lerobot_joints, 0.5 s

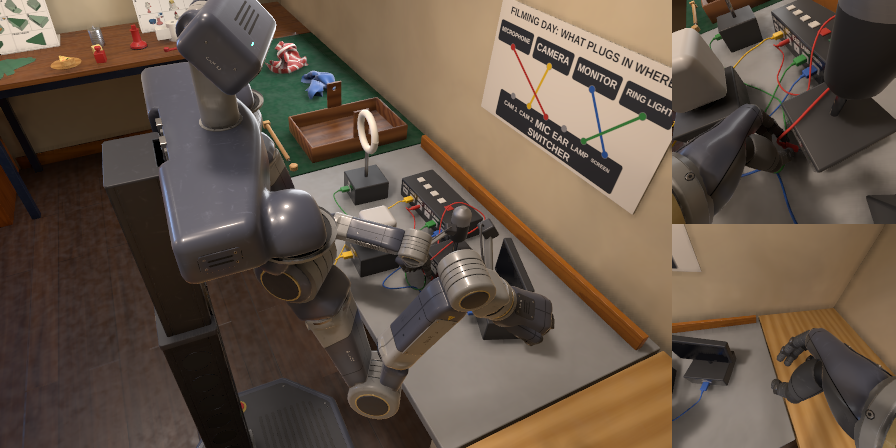R joints 43 32 -10 123 25 -111 30, 443 -330 318, 24 35 -90, 82 -57 0, 29, tips 15 25 124, 23 69 126, 6 69 125, -10 40 66, -21 39 60. L joints -18 27 -28 67 -20 -95 140, 504 40 31, 37 -19 -91, -4 -98 19, 0, tips 15 -37 124, 16 -59 125, 6 -44 63, -10 -42 56, -22 -41 51. Torso joints 686. Base. Camera -36 -707 1011, 26 70 -67, 93 -36 -1
{"right_j1.pos": 42.5, "right_j2.pos": 31.9, "right_j3.pos": -10.3, "right_j4.pos": 123.0, "right_j5.pos": 25.2, "right_j6.pos": -111.0, "right_j7.pos": 30.2, "right_grip.pos": 30, "right_thumb_x.pos": 14.7, "right_thumb_y.pos": 24.6, "right_thumb_z.pos": 124.2, "right_index_x.pos": 23.3, "right_index_y.pos": 68.5, "right_index_z.pos": 125.6, "right_middle_x.pos": 6.0, "right_middle_y.pos": 68.8, "right_middle_z.pos": 125.3, "right_ring_x.pos": -10.0, "right_ring_y.pos": 40.5, "right_ring_z.pos": 66.3, "right_little_x.pos": -21.0, "right_little_y.pos": 39.1, "right_little_z.pos": 59.9, "left_j1.pos": -18.5, "left_j2.pos": 26.7, "left_j3.pos": -28.4, "left_j4.pos": 67.1, "left_j5.pos": -20.4, "left_j6.pos": -95.2, "left_j7.pos": 139.7, "left_grip.pos": 0, "left_thumb_x.pos": 15.1, "left_thumb_y.pos": -36.9, "left_thumb_z.pos": 123.8, "left_index_x.pos": 15.9, "left_index_y.pos": -58.7, "left_index_z.pos": 124.6, "left_middle_x.pos": 6.5, "left_middle_y.pos": -44.4, "left_middle_z.pos": 63.2, "left_ring_x.pos": -9.6, "left_ring_y.pos": -41.9, "left_ring_z.pos": 56.3, "left_little_x.pos": -21.8, "left_little_y.pos": -41.1, "left_little_z.pos": 51.3, "t1.pos": 686.3, "forward.pos": 0.0, "left.pos": 0.0, "turn_left.pos": 0.0}

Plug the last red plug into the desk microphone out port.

{"right_j1.pos": 42.5, "right_j2.pos": 31.9, "right_j3.pos": -10.3, "right_j4.pos": 123.0, "right_j5.pos": 25.2, "right_j6.pos": -111.0, "right_j7.pos": 30.2, "right_grip.pos": 30, "right_thumb_x.pos": 14.7, "right_thumb_y.pos": 24.7, "right_thumb_z.pos": 123.9, "right_index_x.pos": 23.3, "right_index_y.pos": 68.5, "right_index_z.pos": 125.7, "right_middle_x.pos": 6.0, "right_middle_y.pos": 68.8, "right_middle_z.pos": 125.4, "right_ring_x.pos": -10.0, "right_ring_y.pos": 40.4, "right_ring_z.pos": 66.2, "right_little_x.pos": -20.6, "right_little_y.pos": 39.1, "right_little_z.pos": 60.1, "left_j1.pos": -23.9, "left_j2.pos": 38.1, "left_j3.pos": -25.3, "left_j4.pos": 50.8, "left_j5.pos": -12.7, "left_j6.pos": -103.4, "left_j7.pos": 135.1, "left_grip.pos": 0, "left_thumb_x.pos": 15.9, "left_thumb_y.pos": -49.8, "left_thumb_z.pos": 118.9, "left_index_x.pos": 17.7, "left_index_y.pos": -47.2, "left_index_z.pos": 120.5, "left_middle_x.pos": 6.4, "left_middle_y.pos": -45.4, "left_middle_z.pos": 62.4, "left_ring_x.pos": -10.1, "left_ring_y.pos": -42.5, "left_ring_z.pos": 55.7, "left_little_x.pos": -21.8, "left_little_y.pos": -42.1, "left_little_z.pos": 50.4, "t1.pos": 686.2, "forward.pos": 0.0, "left.pos": -0.1, "turn_left.pos": 0.0}
